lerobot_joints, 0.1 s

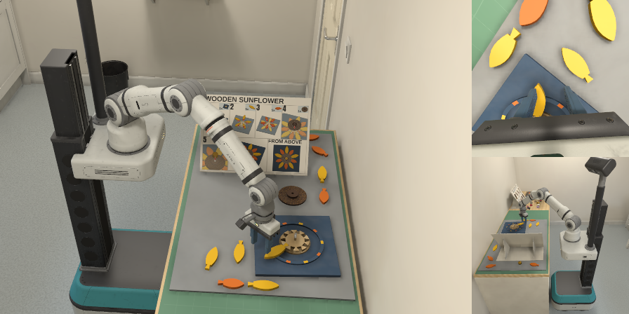R joints 40 56 70 0 53 92, 578 -438 67, 1 -1 -100, -75 67 -1, 50. Torso joints 518. Base. Camera 549 -1638 1339, -4 79 -61, 100 6 1
{"j1.pos": 40.2, "j2.pos": 56.5, "j3.pos": 69.6, "j4.pos": -0.1, "j5.pos": 53.3, "j6.pos": 91.7, "grip.pos": 45, "t1.pos": 518.2, "forward.pos": 0.0, "left.pos": 0.0, "turn_left.pos": 0.0}

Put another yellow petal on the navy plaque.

{"j1.pos": 43.9, "j2.pos": 51.6, "j3.pos": 79.7, "j4.pos": 0.2, "j5.pos": 48.5, "j6.pos": 76.8, "grip.pos": 45, "t1.pos": 518.2, "forward.pos": 0.0, "left.pos": 0.0, "turn_left.pos": 0.0}
